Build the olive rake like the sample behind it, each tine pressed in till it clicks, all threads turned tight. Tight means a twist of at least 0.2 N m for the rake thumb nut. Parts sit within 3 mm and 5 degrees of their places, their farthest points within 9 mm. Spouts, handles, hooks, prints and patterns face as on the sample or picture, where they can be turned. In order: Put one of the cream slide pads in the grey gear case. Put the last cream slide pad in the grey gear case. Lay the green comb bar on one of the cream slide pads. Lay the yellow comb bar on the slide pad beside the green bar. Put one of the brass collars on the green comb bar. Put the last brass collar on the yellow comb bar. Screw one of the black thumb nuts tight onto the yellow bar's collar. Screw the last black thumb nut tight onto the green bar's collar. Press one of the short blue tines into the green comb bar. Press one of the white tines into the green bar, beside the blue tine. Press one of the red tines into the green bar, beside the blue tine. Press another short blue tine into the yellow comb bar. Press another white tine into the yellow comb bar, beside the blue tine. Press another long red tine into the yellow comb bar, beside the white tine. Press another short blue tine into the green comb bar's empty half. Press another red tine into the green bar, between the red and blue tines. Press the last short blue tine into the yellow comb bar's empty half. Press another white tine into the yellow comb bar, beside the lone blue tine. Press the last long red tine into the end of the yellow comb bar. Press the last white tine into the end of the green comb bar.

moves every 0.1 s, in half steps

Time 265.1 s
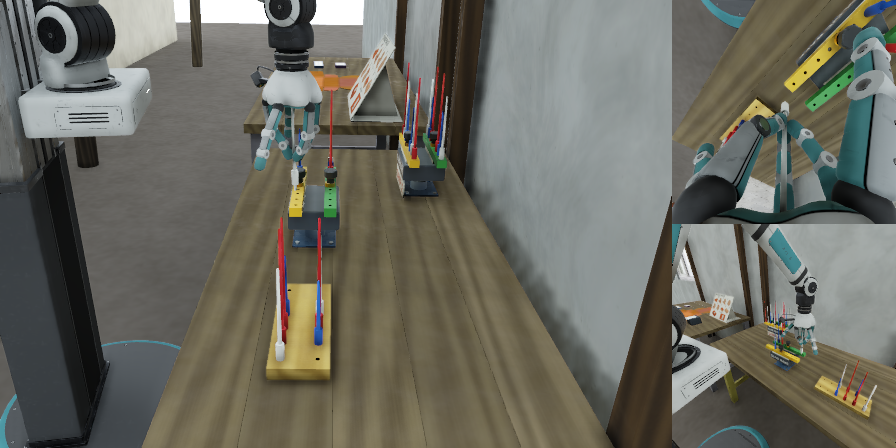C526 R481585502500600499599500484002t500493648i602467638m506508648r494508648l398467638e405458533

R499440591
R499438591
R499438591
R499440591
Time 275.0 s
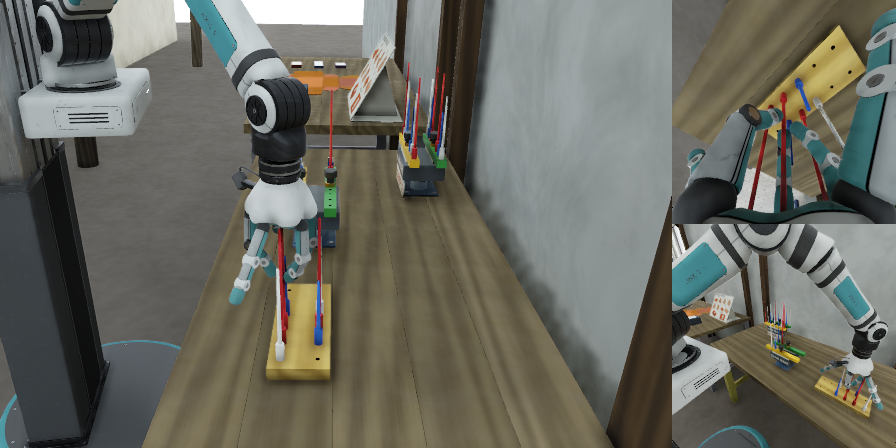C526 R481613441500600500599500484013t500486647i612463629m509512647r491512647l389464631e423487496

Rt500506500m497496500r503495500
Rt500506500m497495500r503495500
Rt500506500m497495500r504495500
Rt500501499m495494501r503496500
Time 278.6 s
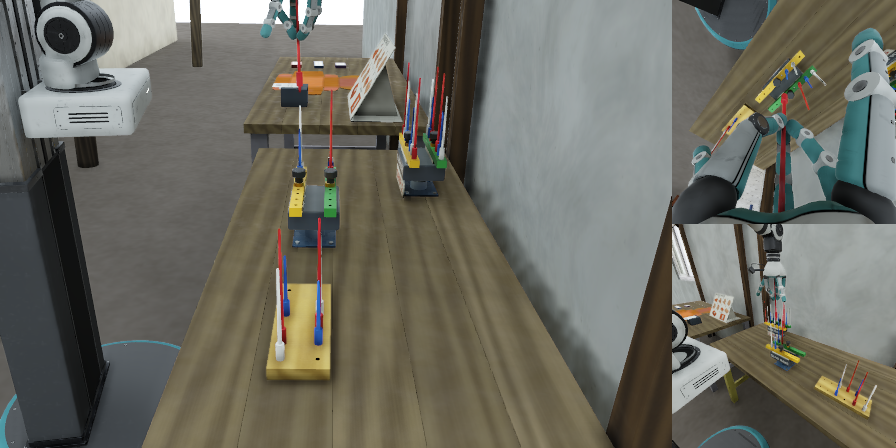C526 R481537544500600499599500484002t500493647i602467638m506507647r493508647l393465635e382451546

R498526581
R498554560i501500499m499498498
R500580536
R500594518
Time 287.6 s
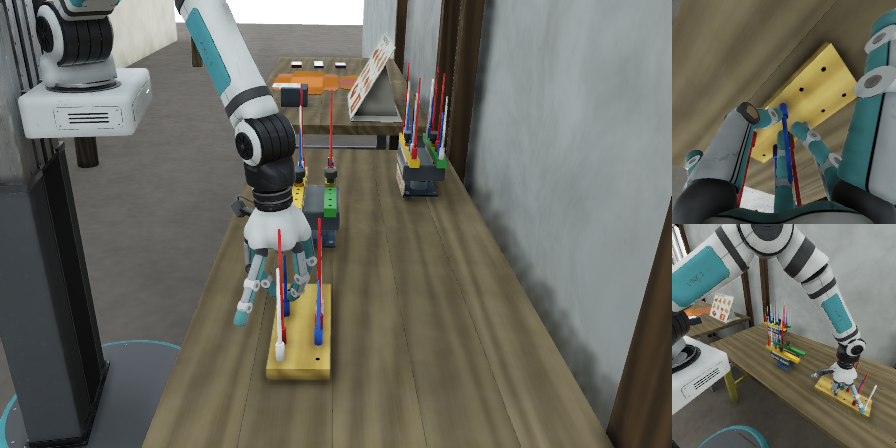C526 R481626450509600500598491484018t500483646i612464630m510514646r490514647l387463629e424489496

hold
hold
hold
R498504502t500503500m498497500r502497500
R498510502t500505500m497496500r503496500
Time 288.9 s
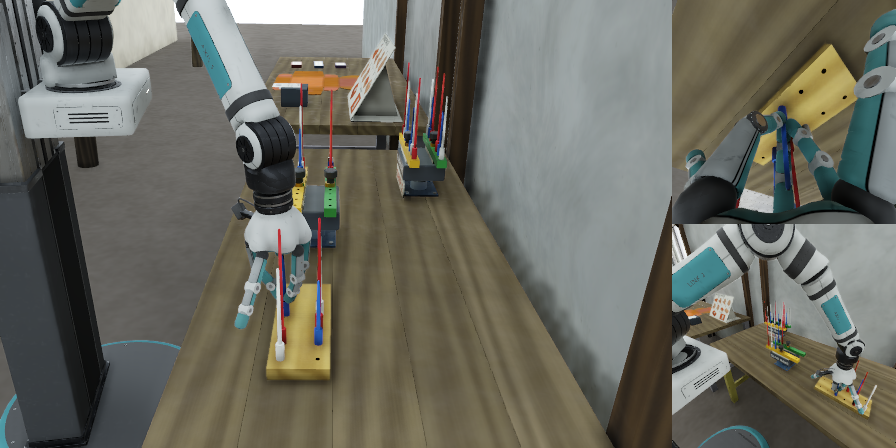C526 R481628450509600500598492484002t500491648i611464630m505506649r494507648l389464630e425490496

R498490500i494502505m499499496l504501504
R498474500l503501503
R498458504500502500500
R499434510500510500500t500503498i496501503m498496498l502501502
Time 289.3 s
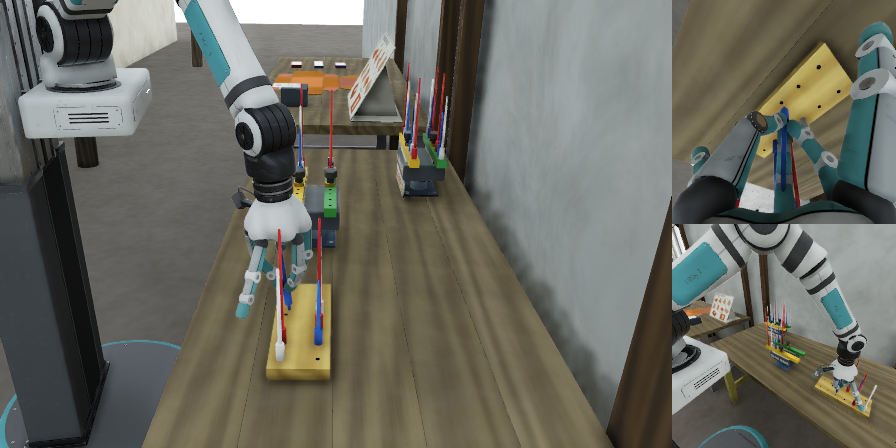C526 R481621451509600500598492482002t500492647i606466635m506508647r494508648l393465634e423487498

R502416522500518500500
R508414541500522500500
R514424563500524500500
R520440578500524502500
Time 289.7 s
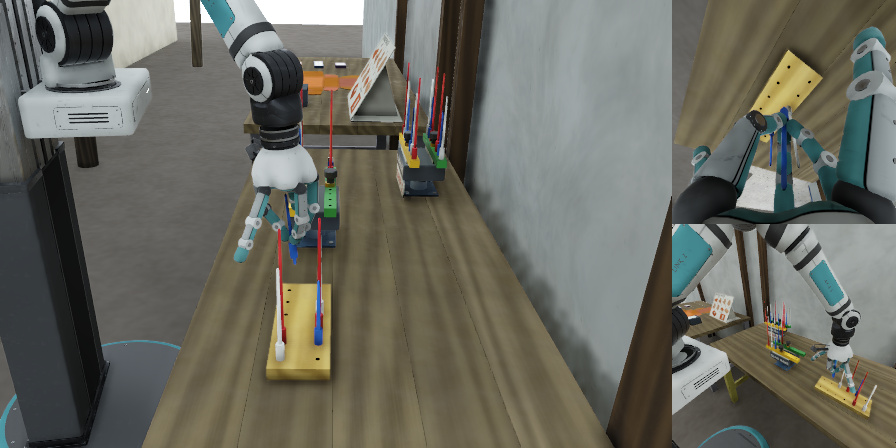C526 R483604461509600498594491466002t500491647i603467638m506507647r495508648l393465635e418475507

R521452586500526502500i499500501m497498498r502494497
R523462592500526500500
R523470594502524500500
R524476596502524500500i501500499
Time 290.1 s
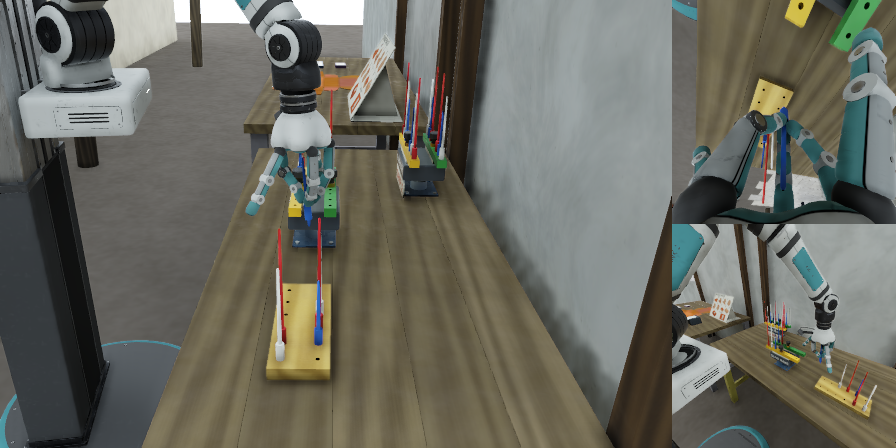C526 R489597481507600497585492449002t500491647i602467638m506507647r494508648l393465635e417468519

R524480596500526500500
R524484598500526500500
R524484598502524498500i499500500m498497498
R521486594502524498500
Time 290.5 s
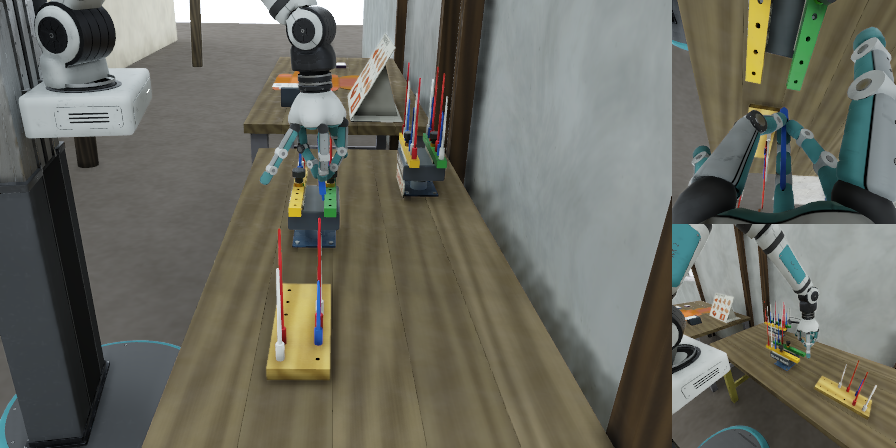C526 R494593503507600495574491433002t500491647i602467638m506507647r494508648l393465635e416465529

R521490588502522500500
R517500569500518500500
R510510545500512500500
R504522522502506500500
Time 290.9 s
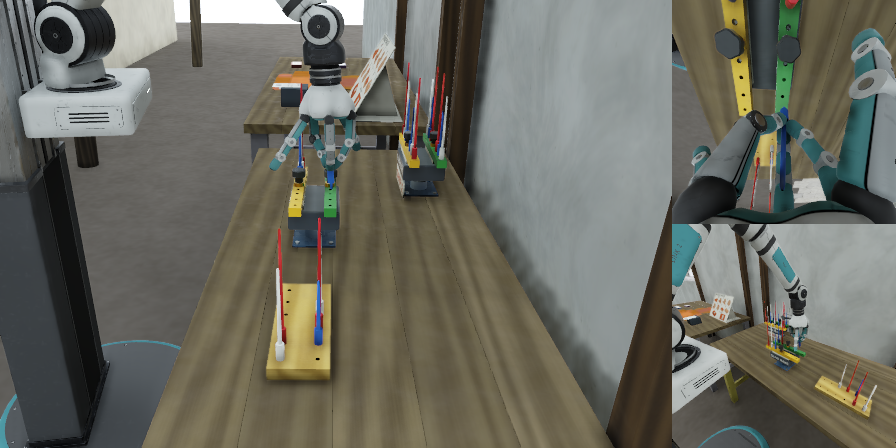C526 R498594516506600494565491425002t500491647i601467638m506507647r494508648l393465635e418465536

R501530506
R498522500
hold
hold
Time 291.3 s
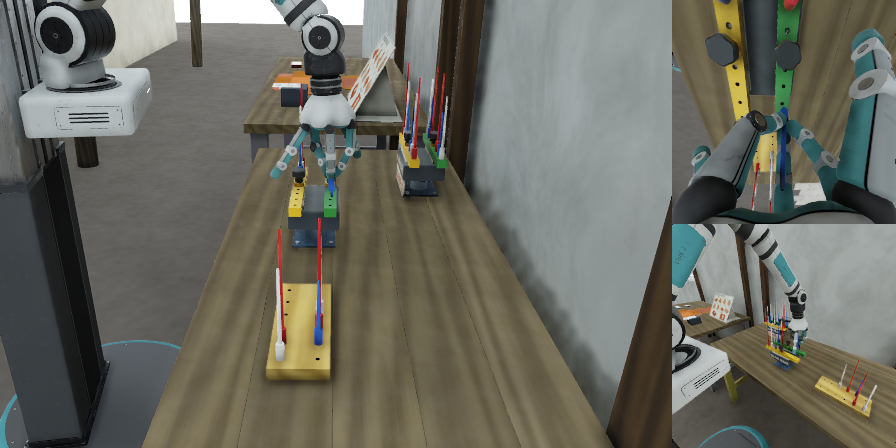C526 R498598517506600494565492425002t500491647i601467638m506507647r494508648l393465635e421467535

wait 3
R498498498
R498500496
hold
hold
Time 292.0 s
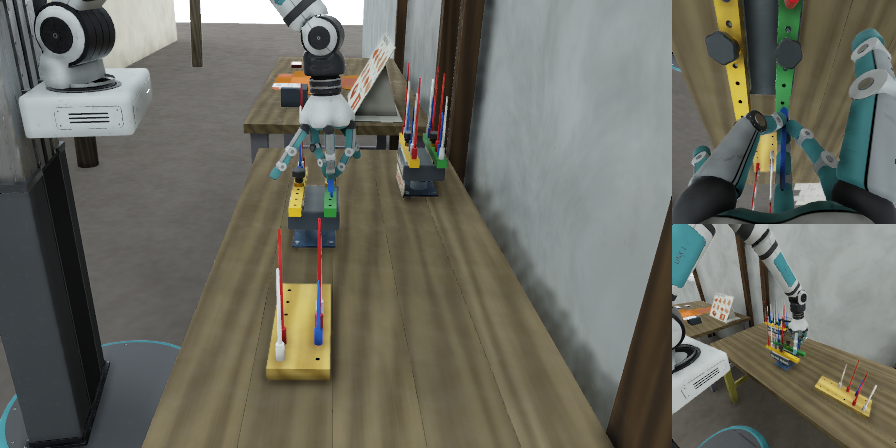C526 R498599516506600495565492425002t500491647i601467638m506507647r494508648l393465635e421467535

hold
R500498500504500502500
R500498500507500505500
R498498498509500507500
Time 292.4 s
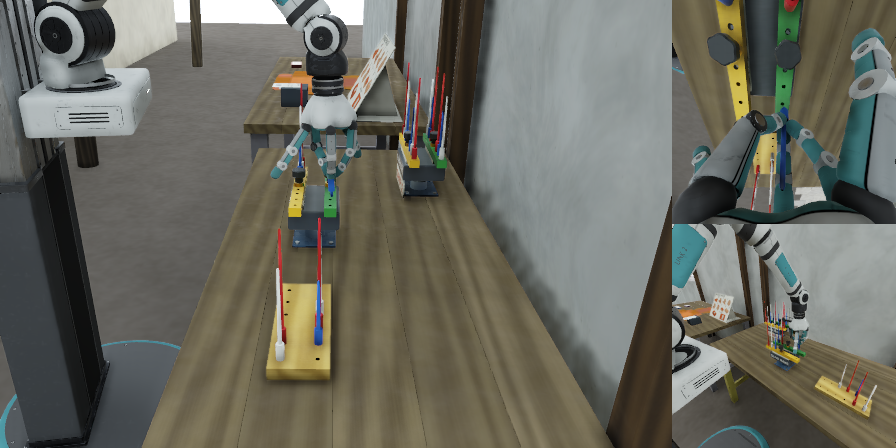C526 R498598516504600498565496424002t500491647i601467638m506507647r494508648l393465635e421467534

R498498500509500507500
hold
R498498500502500500500
R498498500
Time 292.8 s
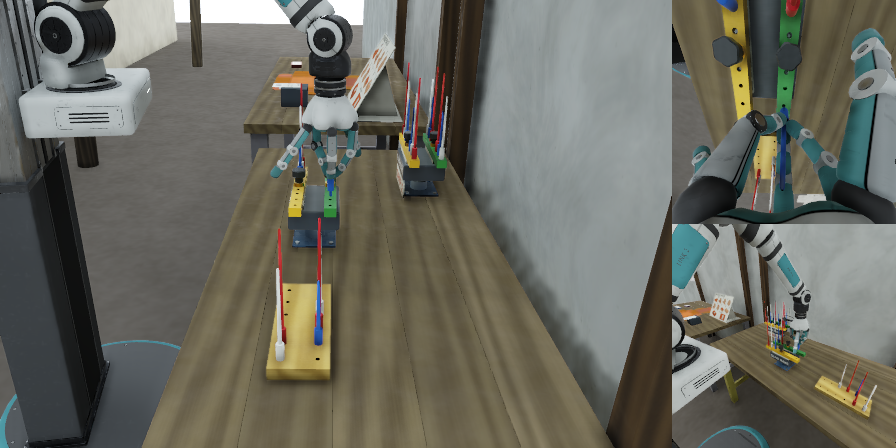C526 R498598517502600501565500424002t500491647i601467638m506507647r494508648l393465635e423468533

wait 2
R498500498
R496502498
R496508498
R498512500
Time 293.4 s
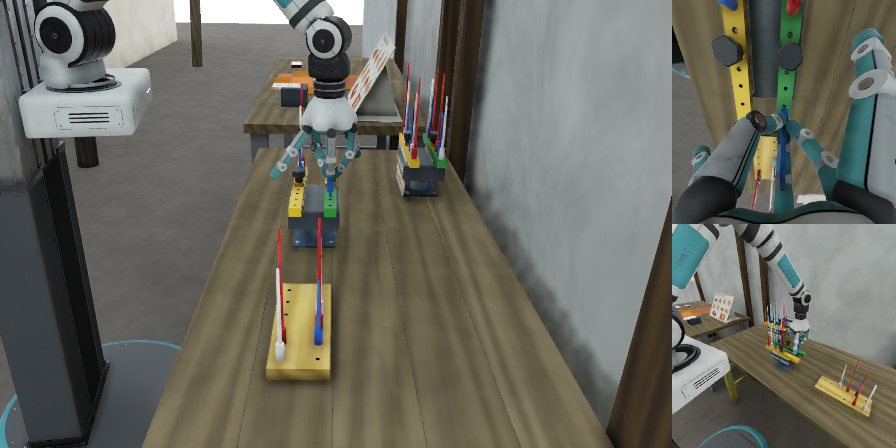C526 R498599516502600501565500424002t500491647i601467638m506507647r494508648l393465635e423469533

R498512500
R498510500
R498506498
hold
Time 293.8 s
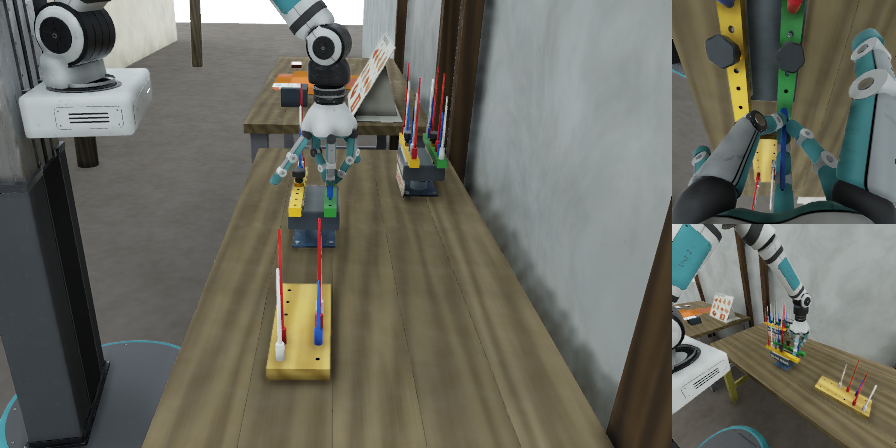C526 R498602516502600501565500424002t500491647i601467638m506507647r494508648l393465635e424470533

hold
R498498500m499498499
hold
hold
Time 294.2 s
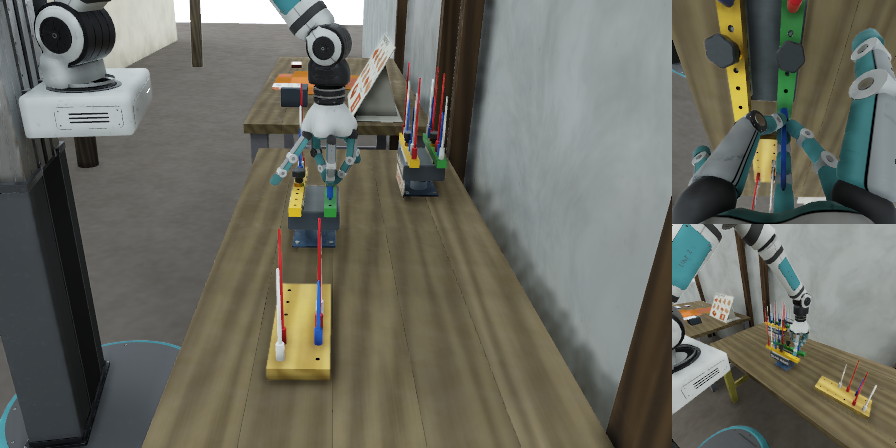C526 R498602516502600501565500424002t500491647i601467638m506507647r494508648l393465635e424470533

hold
hold
R500508498498500502500
R500518498i501500500
R500520500498500502500
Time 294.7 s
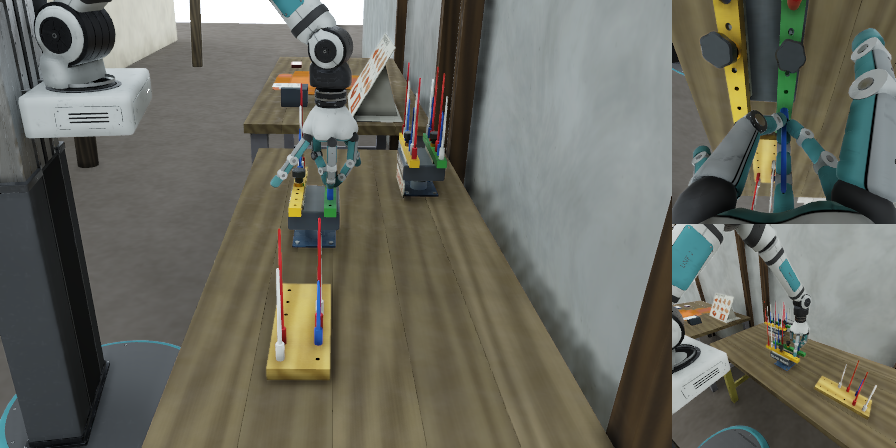C526 R498604516501600500565500424002t500492646i602467638m506507647r494507647l393465635e426471533

R498520500t500503499i501500499r502495498l499500499
R498524500i501500499m498499499r502496498
R496526500m497499499r503497499
R496526500i502499499l498499498
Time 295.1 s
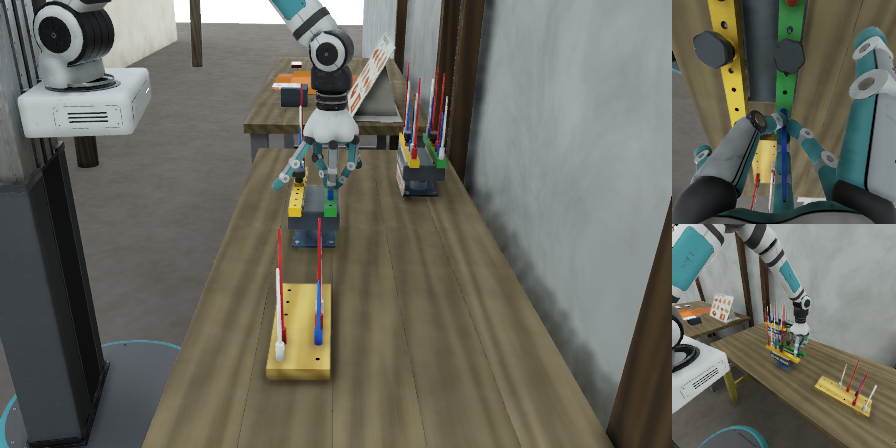C526 R498605516501600500565499424001t500491647i603467637m506506646r494506647l395466636e427472533

Rm498499499
hold
hold
R496512500i500500499l496499497
R496500500
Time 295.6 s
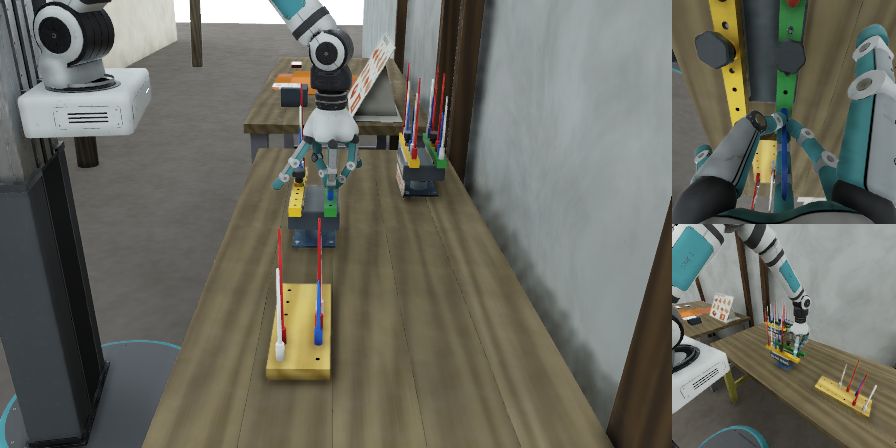C526 R498604516500600500565500424002t500491647i604466636m506507647r494507648l394466635e427472533

R498488498
R498480498i501500499r503497498
R498480500
Ri501500500
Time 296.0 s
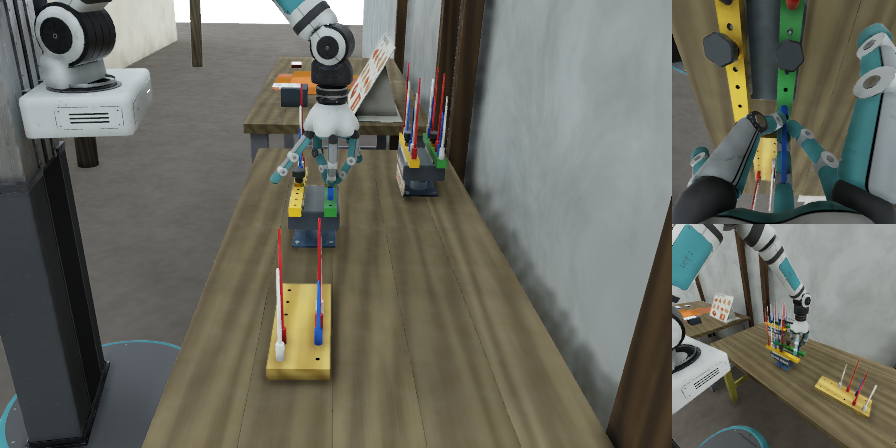C526 R498602516500600500565500424003t500491647i605466635m506508647r494507648l392465634e425470533

hold
hold
R498494498t500502499m499499499r501498498
R498490498t500501500m501500500r500501500
R498476500t500499500
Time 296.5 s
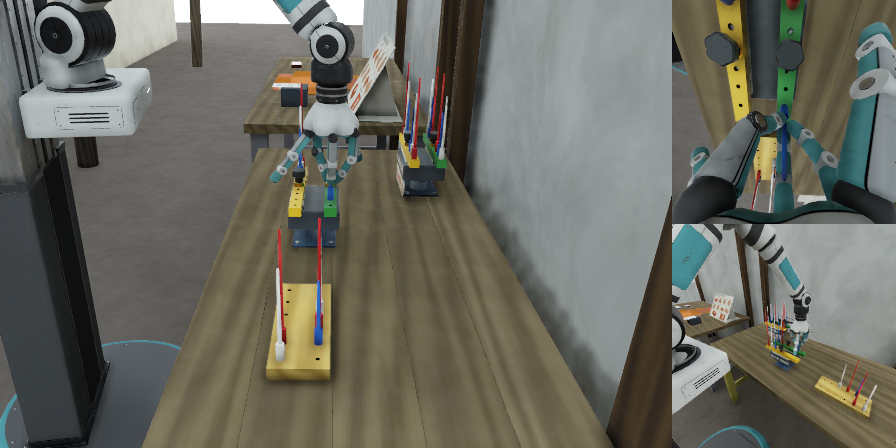C526 R498601516500600500565500424003t500490648i606466635m506508647r494507648l392465633e425470533

R498456500m500501500r499501501
R498428500t500499499m500501500r499501500
R498408498t500498500m501502500r499501500
R497396488500494500500t500496500i503499497m503504500r497504499l498499498
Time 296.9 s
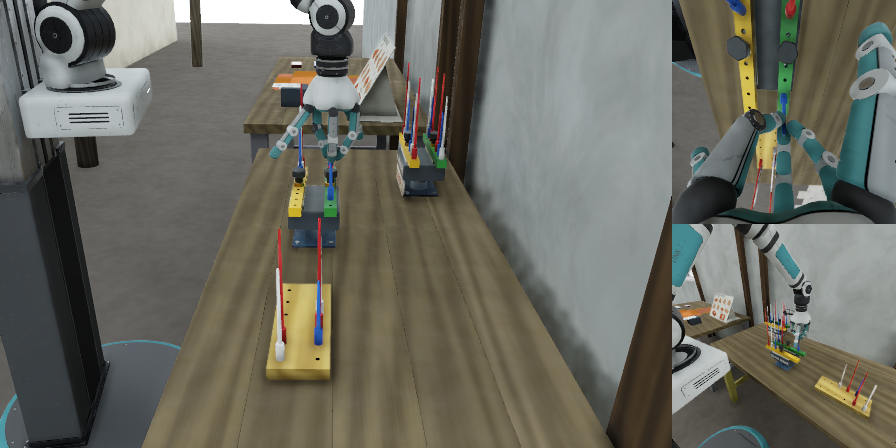C526 R498587516500600500565500424006t500489647i606466635m507509647r493509648l392465633e417464535

R496398476500486502500t500494500i505498496m504506500r496506499l497499497
R497416454500478502500i506498495m502504500r497505499l496499497
R497440430500472500500t500497499r498503499
R495472408500470500500i502499498l497499497
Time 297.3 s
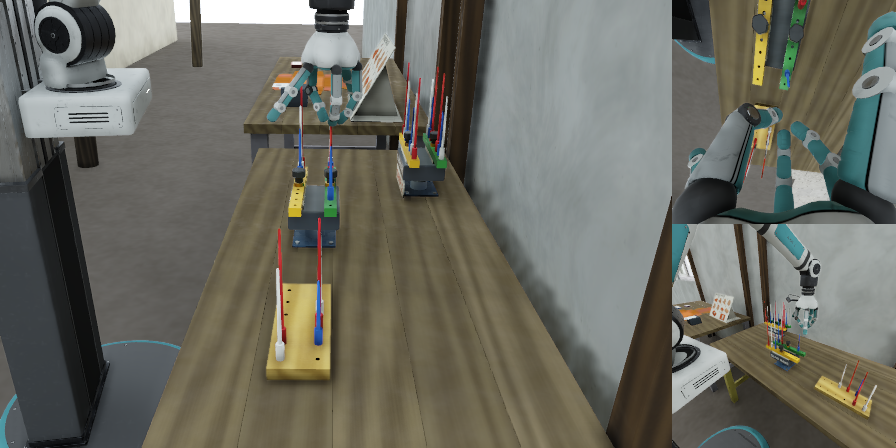C526 R498568506500600500576500436018t500483647i611464631m510514647r490514647l389464631e410461533

R494496396500468500500l498499498
R493516392500468500500i501500499
R492524394500468500500
R492528394498466500500
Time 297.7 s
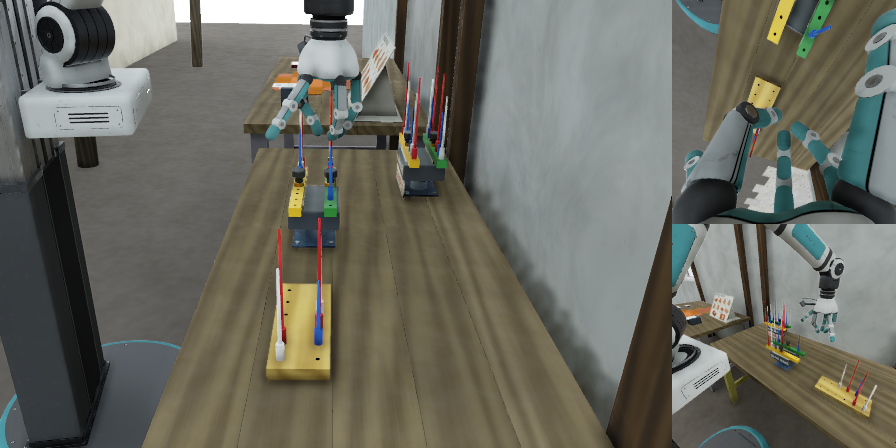C526 R497570486500600501588500453018t500483646i612463630m510514647r490514646l387463629e414465524

R492528394498466500500
R494528396498468500500
R494528396498468498500
R494530398500468498500
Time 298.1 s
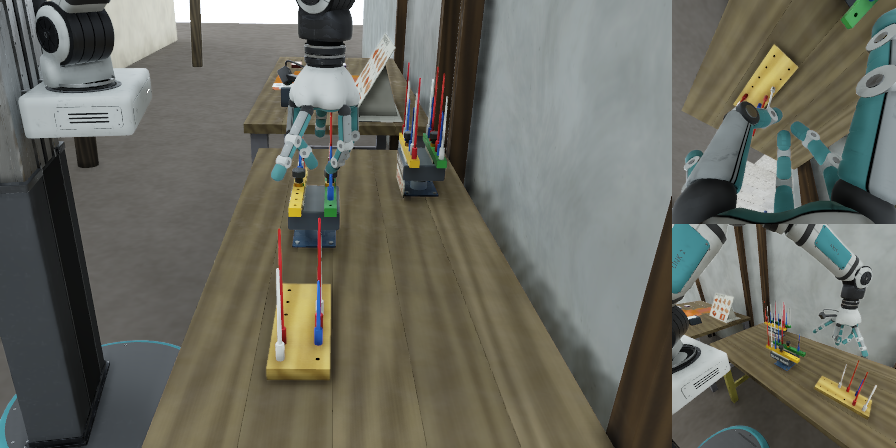C526 R496576463500600500597501477018t500483646i613464629m510514647r490514646l387463629e419473512

R492532402500468500500
R494532418498474500500
R496536440498482498500
R497554470498490498500
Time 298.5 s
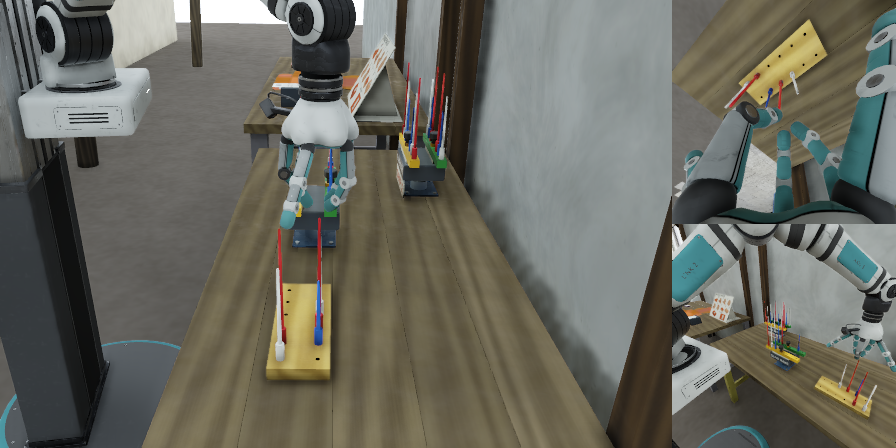C526 R495584443500600501600500498018t500483646i613464629m510514647r490514646l387463629e423483502

R497576492
R498590502
R498594502
R496576502
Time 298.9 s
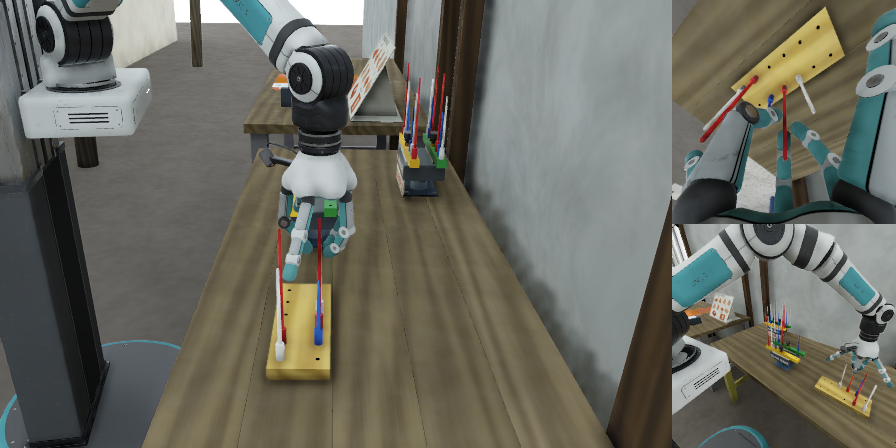C526 R495604440500600500600500501018t500483646i613464629m510514647r490514646l387463629e427491497

R496550502
R496522502
R498506502
R498498502
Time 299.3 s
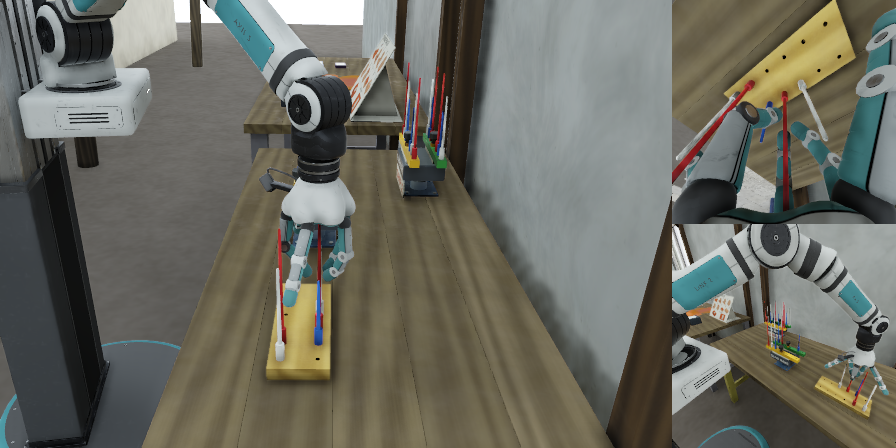C526 R495612440500600500600500501018t500483646i613464629m510514647r490514646l387463629e429494496

hold
hold
hold
R498496502
R496496504
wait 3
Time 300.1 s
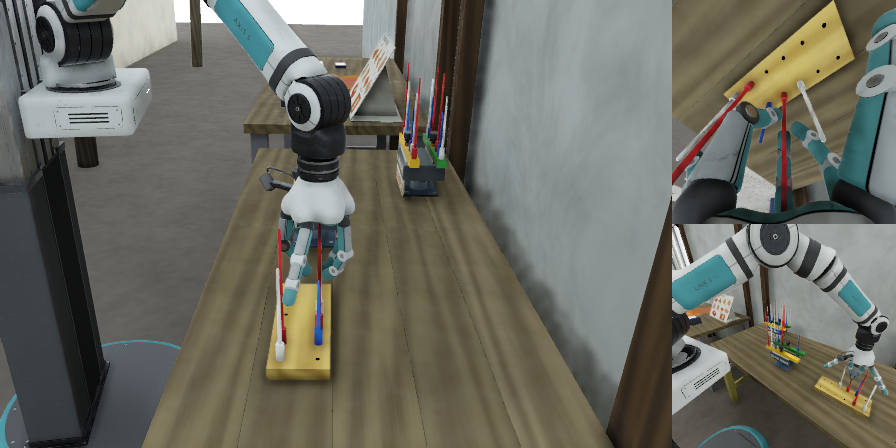C526 R495611441500600500600500501018t500483646i613464629m510514647r490514646l387463629e429494496

R500504500t500503500m497496499r502498500
R500508500t500504500m497495499r503496500
R498506500t500505500m497495500
R498500502t500505500m497496500r503496500
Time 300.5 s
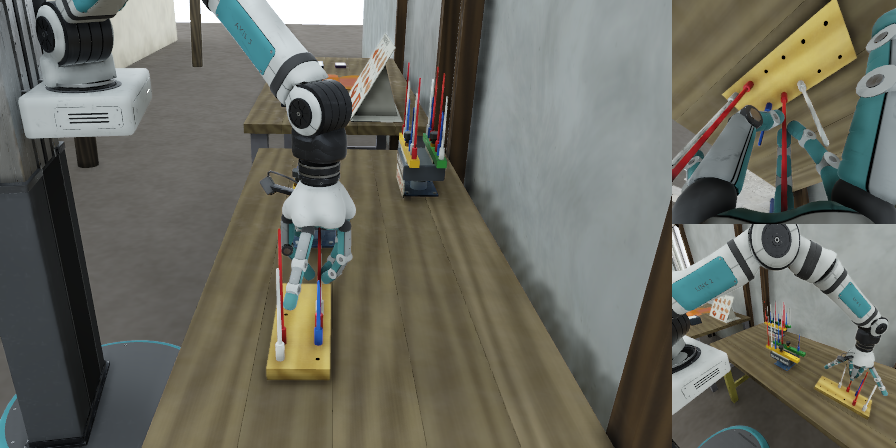C526 R495613440500600500600500501009t500487646i613464629m507509647r492511647l387463629e429495496

Rt500505500m497496500r503496500
Rt500505500m496495501r503496500
Rt500505500m495494501r504495499
Rt500499500m498499500r505494502
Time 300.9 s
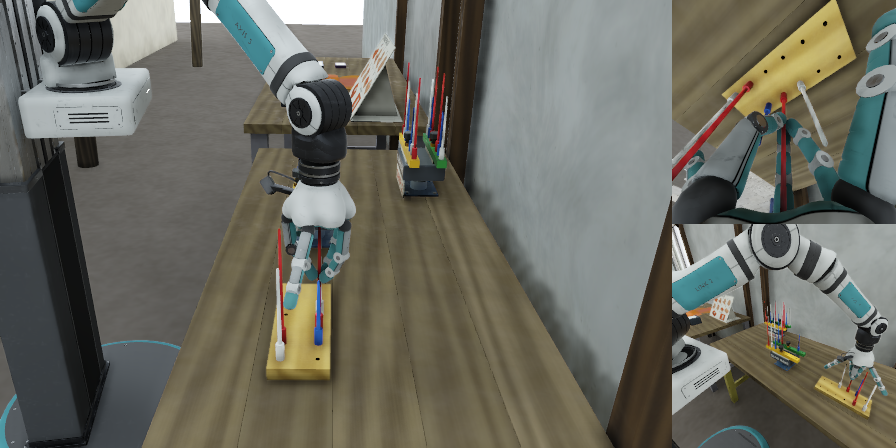C526 R495613441500600500600500501002t500491647i613464629m506507650r494508648l387463629e429495496

R498498500t500503498i499500501m496496496r502497498l501500501
R498496500t500505497i496501504m496495496r503497495l503501503
R496490500i494502505m497496497l504501504
R496472502i494502505m497497498l504501504
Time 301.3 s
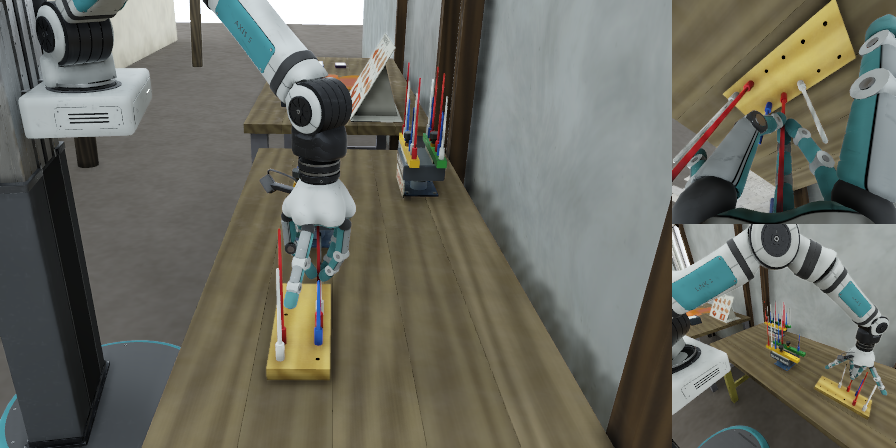C526 R495612440500600500600500501001t500491647i610464632m505506649r495508647l389464631e429495496

R498452502r501497498l503501503
R498426502i495501503r501496498
R498406500
R498394500
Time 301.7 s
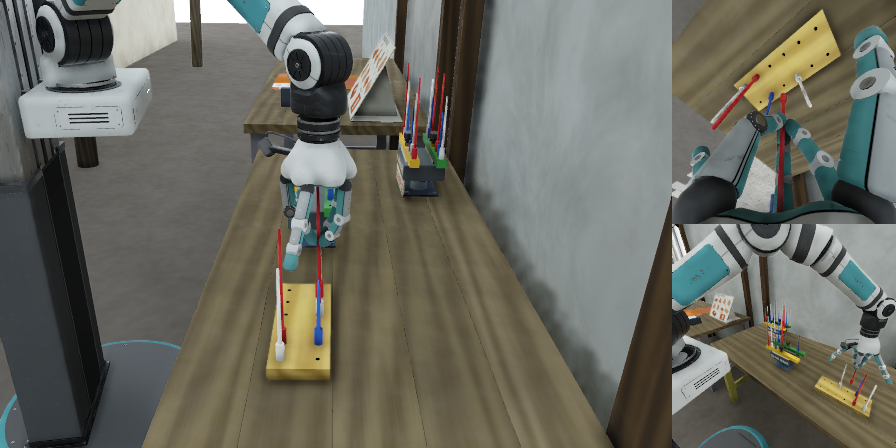C526 R495595440500600500600500501001t500491647i602466637m505506649r494508647l393465634e425487499

R498390502i499501501m498495498l501500501
R498390504
R499394510
R501404528
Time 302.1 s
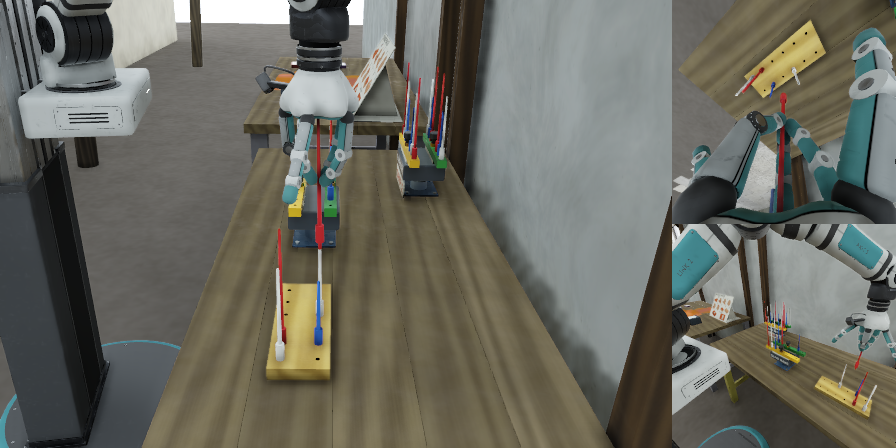C526 R495571442500600500600500501001t500491647i602467638m505506649r494508647l394465635e420479504

R501420552
R500444578
R499462597
R502472604
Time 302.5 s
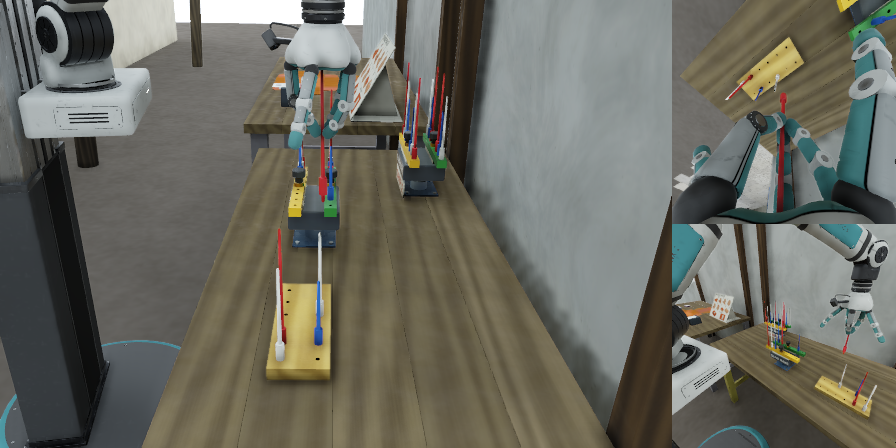C526 R496561457500600499600500501001t500491647i602467638m505506649r494508647l394465635e415470514

R502476606
R502476606
R502476606
R500476606
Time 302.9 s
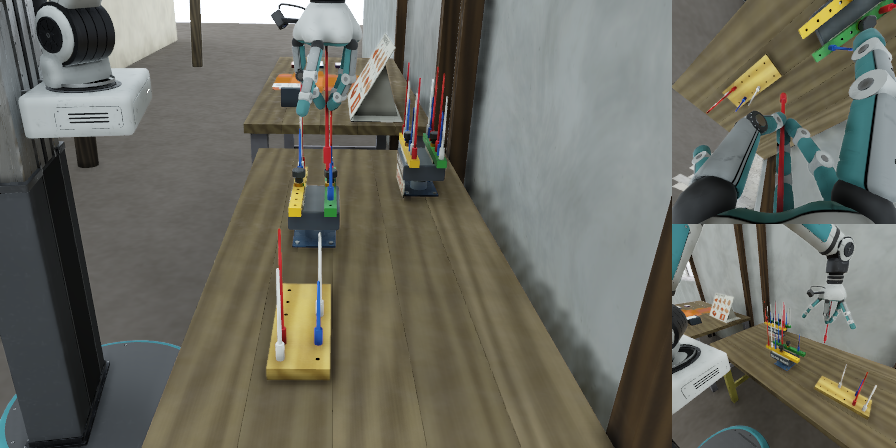C526 R497555483500600499600500501001t500491647i602467638m505506649r494508647l394465635e410462525

R500478606
R502478606m498496497r501496498
R502478604
R502480602
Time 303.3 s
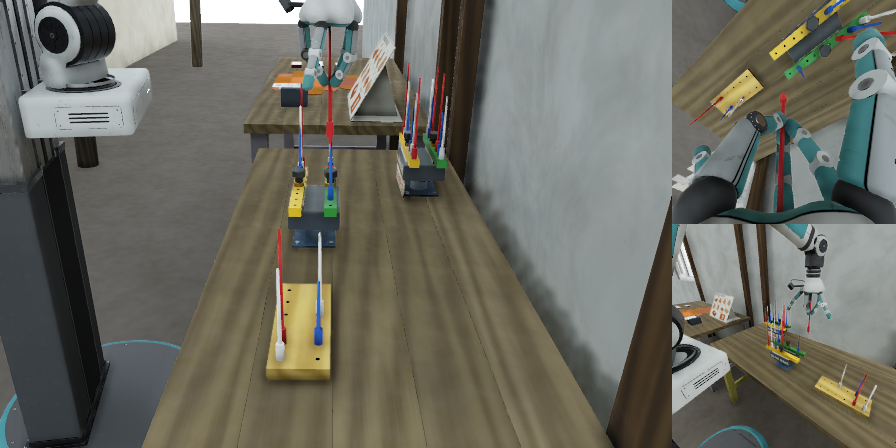C526 R498551507500600499600500501001t500491647i602467638m505506648r493507647l394465635e405458534

R502488598
R502510580
R502536558
R499568532
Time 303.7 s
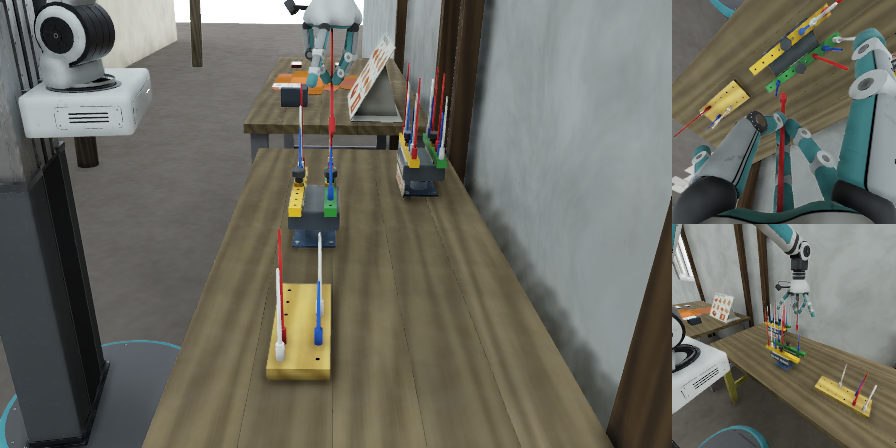C526 R498556523500600499600500501001t500491647i602467638m505506648r493507647l394465635e404457540

R499592512
R498602502
R498596500
R496574498
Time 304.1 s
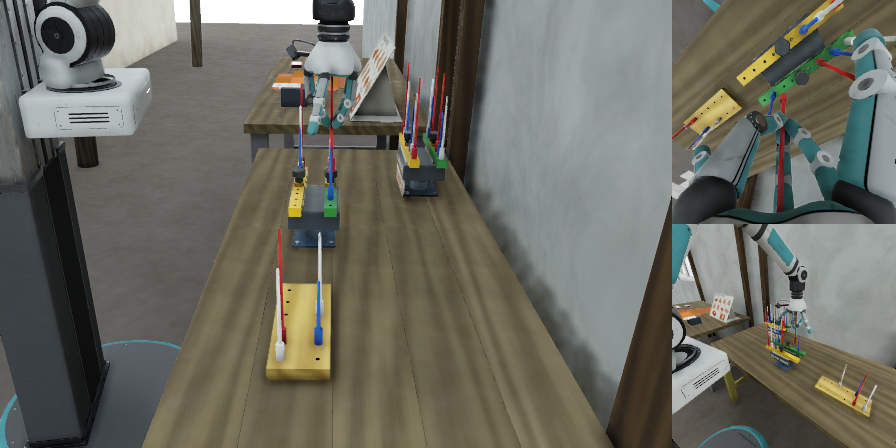C526 R498577524500600500600500501001t500491647i602467638m505506648r493507647l394465635e412461539

R496550498
R498524498
R498506500m499496498r501497498
hold
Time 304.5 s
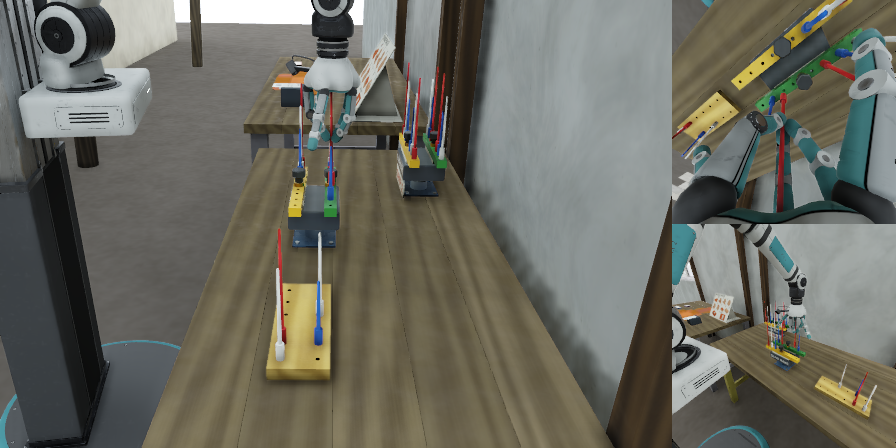C526 R498582524500600500600500501001t500491647i602467638m505506648r493507647l394465635e415463538

hold
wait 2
R500498498
R500498496
hold
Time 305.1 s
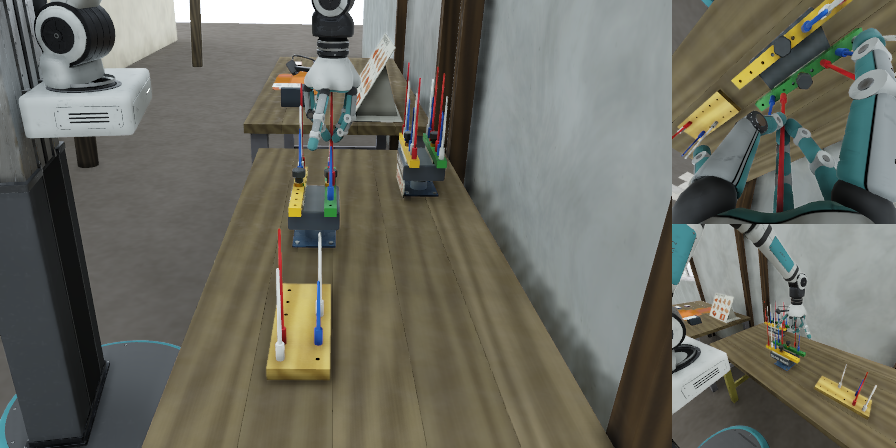C526 R498582524500600500600500501002t500491647i602467638m505505648r493508647l394465635e415463538

hold
hold
R494504503
R492506505
R494506505
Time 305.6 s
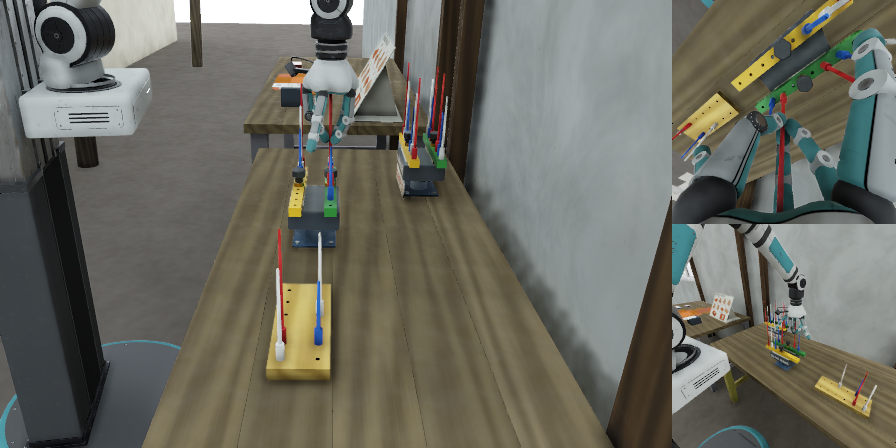C526 R498583524500600500600500501002t500491647i602467638m505505648r493508647l394465635e415463538

R498506502
R498508500
R498508498
R498508498
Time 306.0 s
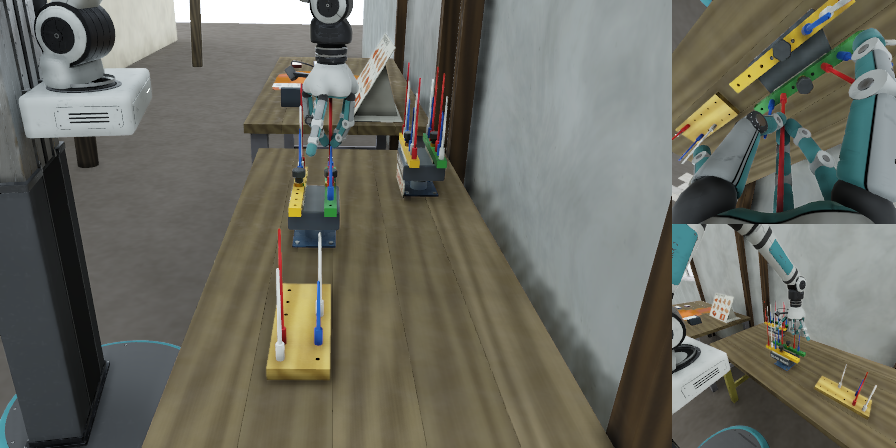C526 R498585524500600500600500501002t500491647i602467638m505505648r493508647l394465635e416463538

R498508498
hold
R498500500
hold
hold
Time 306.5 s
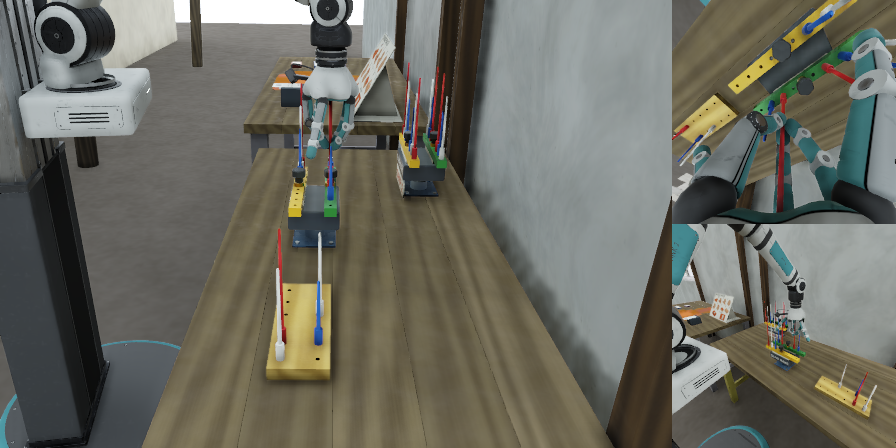C526 R498587524500600500600500501002t500491647i602467638m505505648r493508647l394465635e416463538

R500510496
R499520494r502498499
R499522494i501500500l499500499
R498524496i501499499m498498499
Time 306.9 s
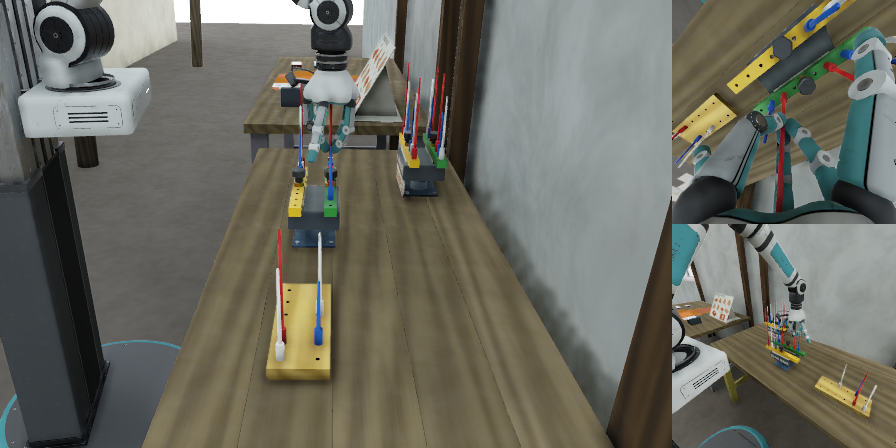C526 R498588524501600500600499501001t500491647i603467637m506505648r494507647l394465636e418464538

R498524498t500503498i501499499m496498498r502498499
R498520498i501499499l497499498
R498510498
R496498498i502500499
